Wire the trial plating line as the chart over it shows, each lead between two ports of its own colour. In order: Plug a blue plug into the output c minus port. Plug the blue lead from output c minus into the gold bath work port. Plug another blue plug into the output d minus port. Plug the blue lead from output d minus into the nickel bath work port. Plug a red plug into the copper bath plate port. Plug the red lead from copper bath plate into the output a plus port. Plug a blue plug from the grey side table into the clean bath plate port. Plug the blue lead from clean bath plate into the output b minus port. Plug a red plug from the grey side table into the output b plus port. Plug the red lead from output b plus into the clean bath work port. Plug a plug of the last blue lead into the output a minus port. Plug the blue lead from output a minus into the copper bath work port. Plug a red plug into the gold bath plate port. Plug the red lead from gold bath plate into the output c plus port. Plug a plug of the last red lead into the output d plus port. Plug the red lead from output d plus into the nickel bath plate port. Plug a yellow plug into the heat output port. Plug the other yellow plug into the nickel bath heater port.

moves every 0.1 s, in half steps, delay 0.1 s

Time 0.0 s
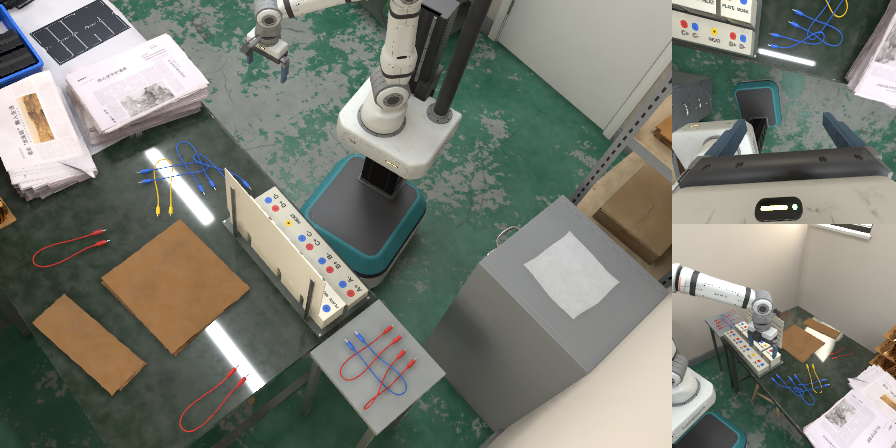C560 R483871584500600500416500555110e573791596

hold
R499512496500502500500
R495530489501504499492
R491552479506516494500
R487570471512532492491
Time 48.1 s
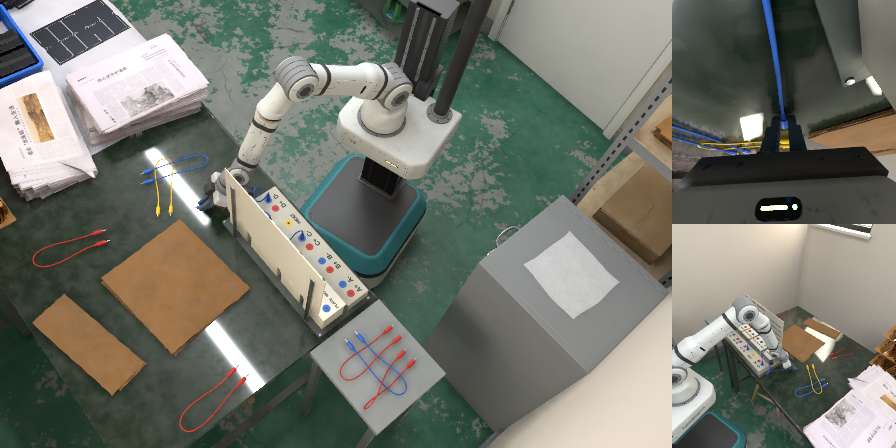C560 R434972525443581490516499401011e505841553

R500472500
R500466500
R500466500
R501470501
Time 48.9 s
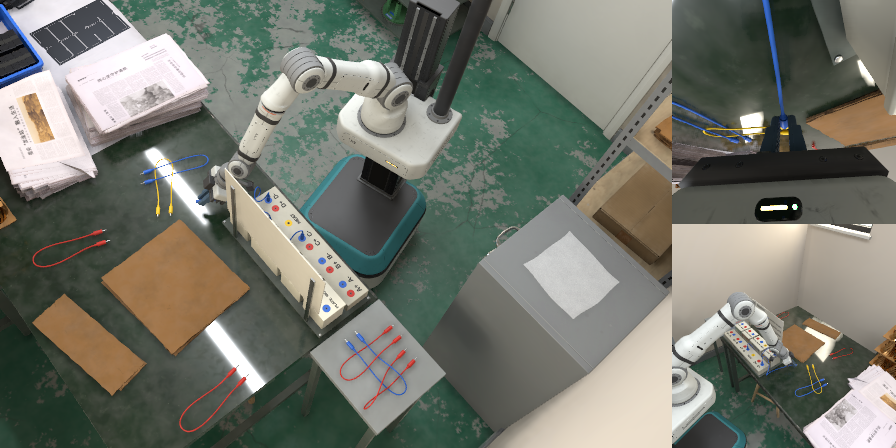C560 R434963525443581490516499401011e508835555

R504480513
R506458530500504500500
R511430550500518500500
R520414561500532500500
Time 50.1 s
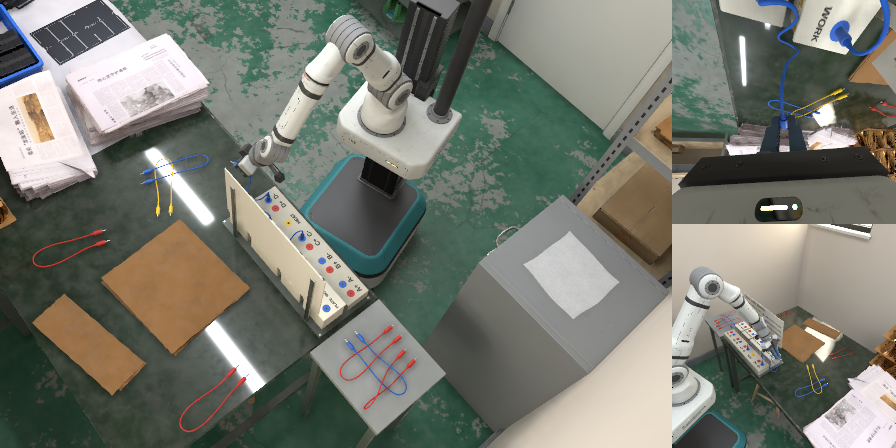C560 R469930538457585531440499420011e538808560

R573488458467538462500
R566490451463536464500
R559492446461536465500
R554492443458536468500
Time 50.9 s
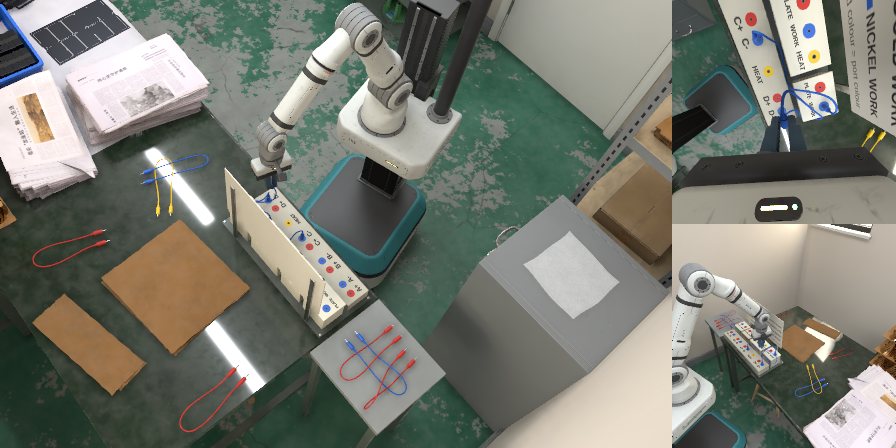C560 R492926516505599486409499460011e542804566

R526502423450536482500
R518502423448534486500
R505506424449534490500
R496510426451532492500
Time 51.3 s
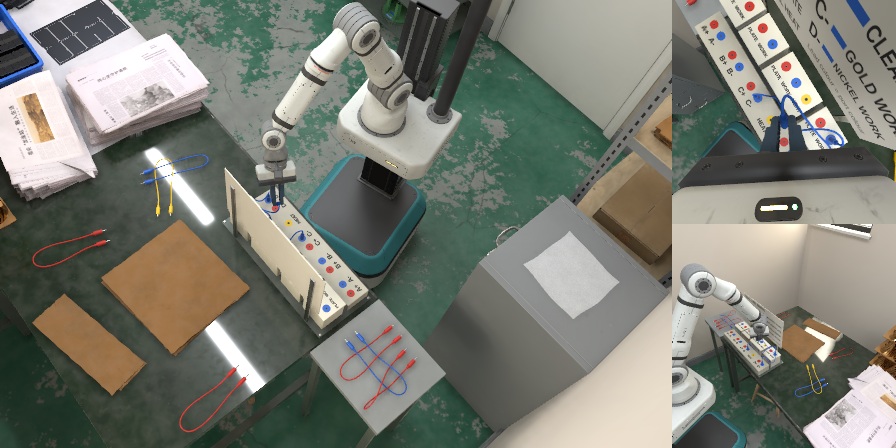C560 R496927501508587452401499483011e540805566

R489514430453530495500
R486518436453528497500
R486534439453526500500
R484550446458522502500
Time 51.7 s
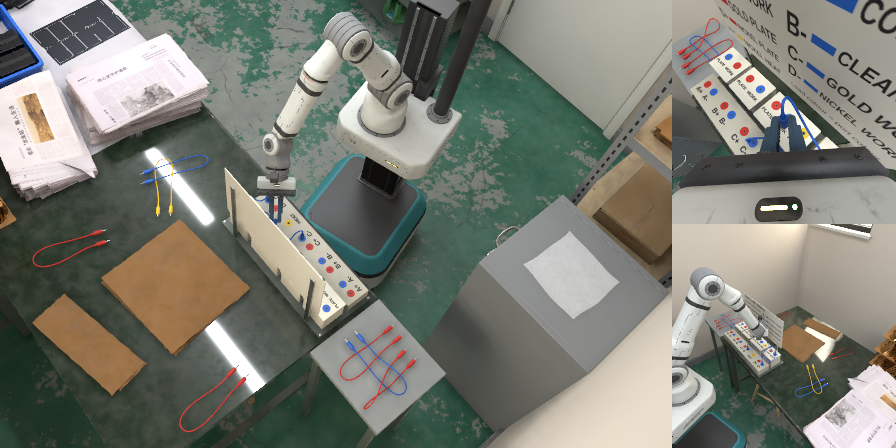C560 R494931487498568426400500503011e533811560

R487558466473514504500
R493552487486506502500
R501532499
hold
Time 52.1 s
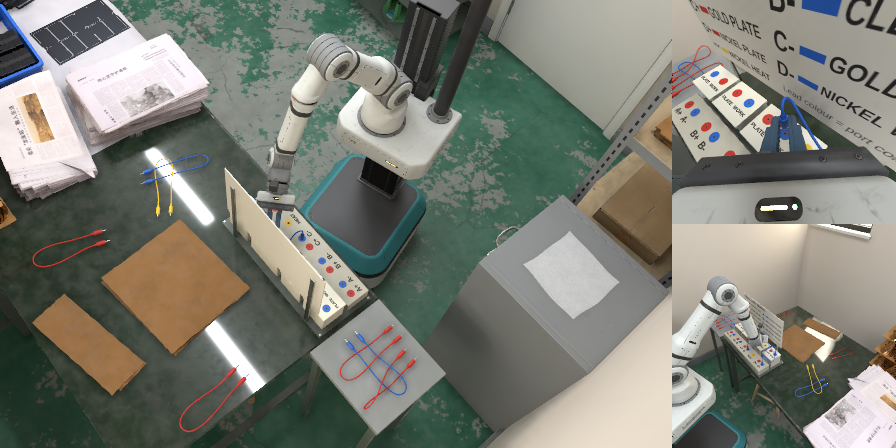C560 R492941483493557418400500509011e524820553

R500502500
hold
R500502500
R500510500
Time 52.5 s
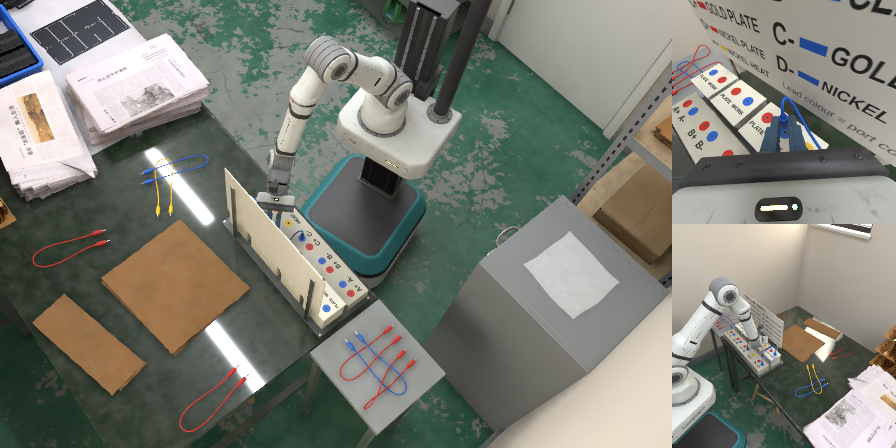C560 R492941483493557418400500509011e524821552

R503518500
R500518500
R500514500
R500510500
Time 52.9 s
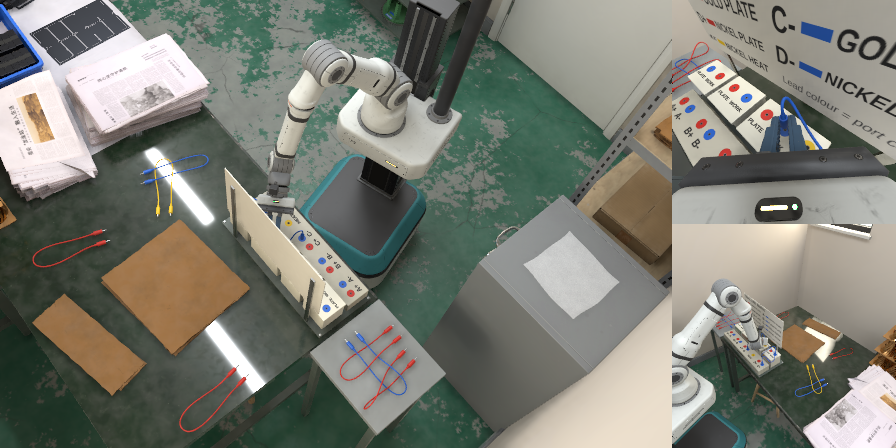C560 R492945483493557418400500509011e522823551

R500510500
R500510500
R500512500
R500514500
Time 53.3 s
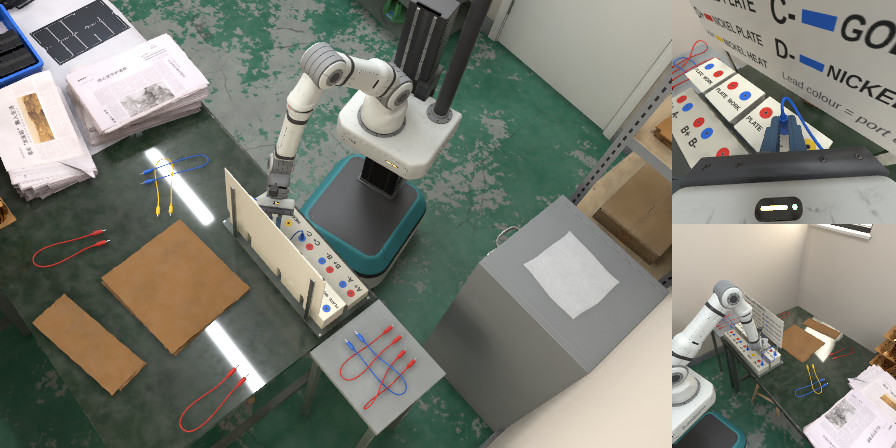C560 R493946483493557418400500509011e521825550

R500518500
R500520500
R500524500
R500522500
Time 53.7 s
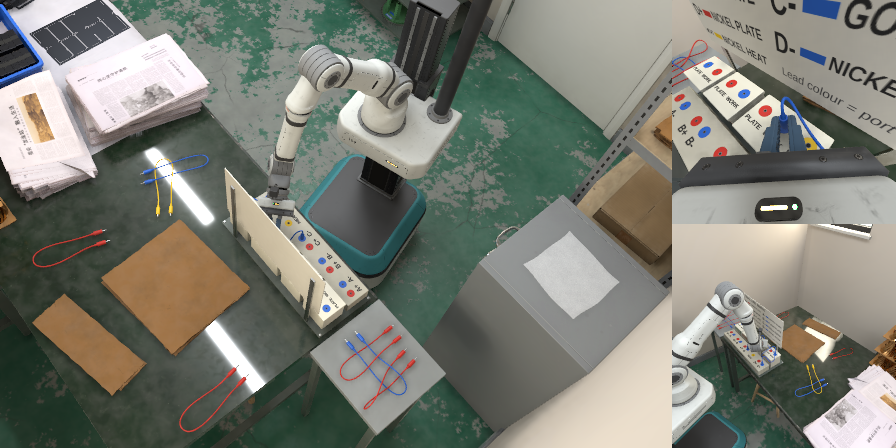C560 R493949483493556418400500509011e519827549

hold
R500508503
R500504503
R500500503
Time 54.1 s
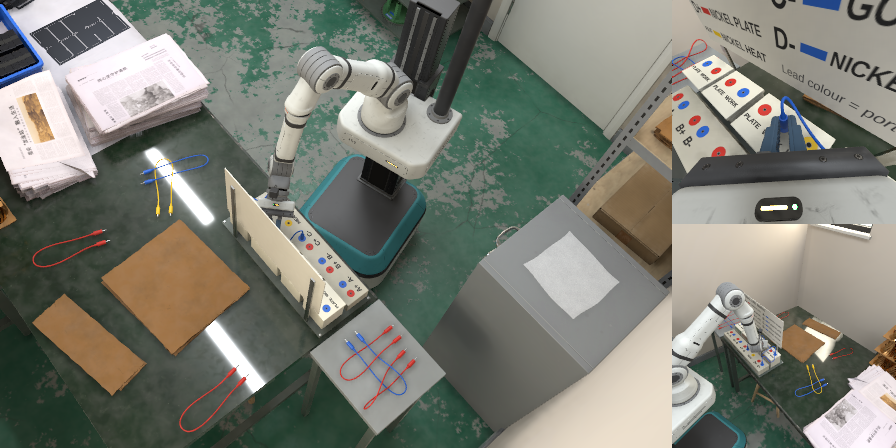C560 R493949483493556418400500509011e519827549

R500498503
hold
hold
R500498500501502501514
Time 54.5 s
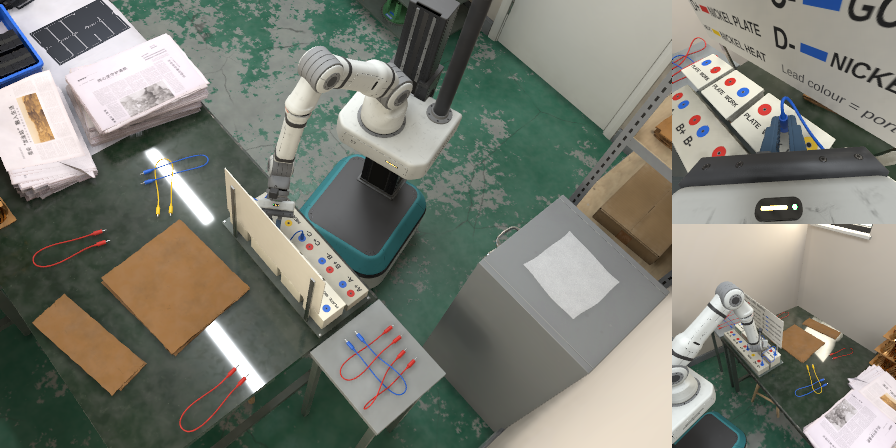C560 R493949483493557418400500509011e520827549

R500496503
R501480513500500500500
R502460526501500499500
R503442533514500498500
